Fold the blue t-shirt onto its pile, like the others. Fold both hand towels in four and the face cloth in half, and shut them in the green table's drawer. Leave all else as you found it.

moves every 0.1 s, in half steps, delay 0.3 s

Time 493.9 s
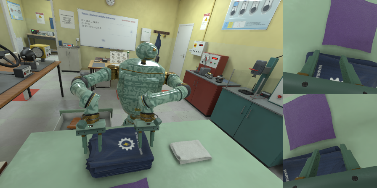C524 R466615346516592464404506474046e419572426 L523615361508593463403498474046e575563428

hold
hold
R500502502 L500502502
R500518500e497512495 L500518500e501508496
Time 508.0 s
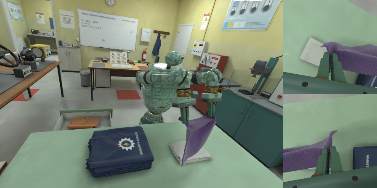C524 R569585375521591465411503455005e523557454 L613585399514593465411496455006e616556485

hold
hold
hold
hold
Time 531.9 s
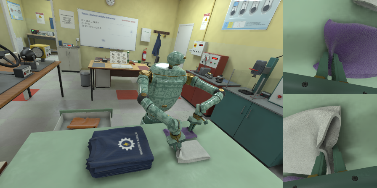C524 R584665405531595501408530474013e518600456 L625665461482598487406479473009e690591512

R504510503500498500494
hold
hold
hold
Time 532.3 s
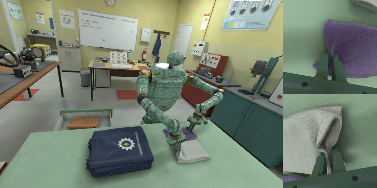C524 R584665405533594502409533474012e518601456 L625665461481597487406478473009e690592512

R502502502 L498498500
R504494503500500502500 L498492500
R506484503499500504500 L496482499
R506474503499500504500 L496472499
R503468505499500504500 L496468499
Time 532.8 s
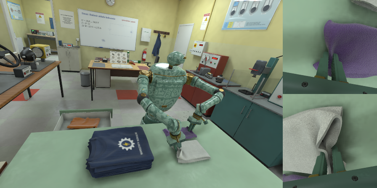C524 R584664405533594502409533474012e518601456 L625665461481597487406478473009e690591512

R502464502499500504500 L496468499
R502464502499500504500 L496468501
R504466503499500504500 L496470501
R504472503 L498476502
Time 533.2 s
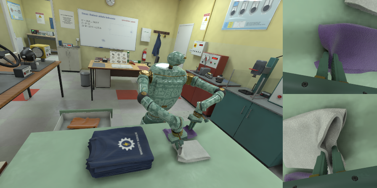C524 R585658406530595501408530474011e518597455 L624658461481597487406478473008e690588511

R502480502500500502500 L498482500
R502488500
R500496500
R500500502
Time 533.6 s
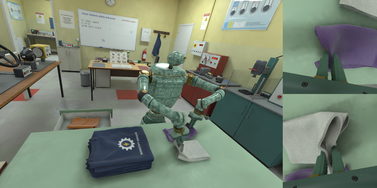C524 R586652406529596501408528474011e518594455 L623654461481597487406478473008e690586511

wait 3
R500498502 L500496502
R502488502500500502500 L500486502
R506474503 L500474502
R510460504497500504500 L500460500498500498500
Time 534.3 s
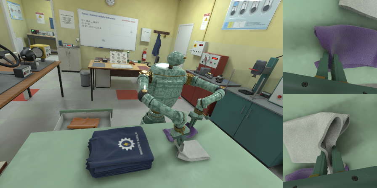C524 R586652406528596500407527474011e518593455 L623653461481597487406478473008e690585511

R513450506497500504500 L500448500499500496500
R513446506497500506500 L500444502
R511446506 L502444502501500496500
R509446506497500504500 L502442502501500496500
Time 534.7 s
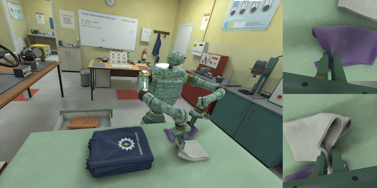C524 R587647406527596500407526474011e519590454 L623648461481597487406478473008e690583511

R509444506497500504500 L500442502501500496500
R507444507499500506500 L500442502501500496500e496460501
R505444507499500506500 L502442502501500496500e492454501
R505442507 L504438503501500496500e493458503
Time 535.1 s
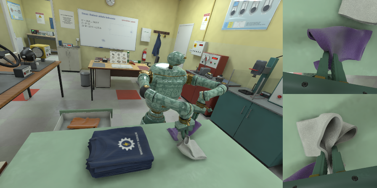C524 R590636407524597498406523473011e520583454 L624636461484598487406481473008e690575511

R503438507497500504500 L504434503501500496500
R503436507 L505430505501500496500
R503436507497500504500 L505430507501500494500
R501436506 L507432507
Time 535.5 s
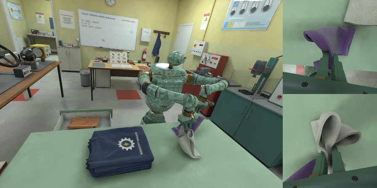C524 R591624408521598497406520473011e523576454 L624624461487598487405484473008e689567512

R501440506499500504500 L507436505499500496500
R503446507499500504500 L509442508499500496500
R503452507497500504500 L509448508501500494500
R503462509497500504500 L509458508501500494500
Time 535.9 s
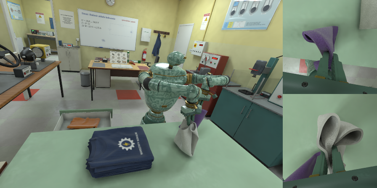C524 R592611409519598495405517473011e525567455 L625609462490599487405487473008e688558514

R500472510 L509470510
R504480511498500502500 L512482510500500498500
R506486515 L516486511
R505490519 L522490514
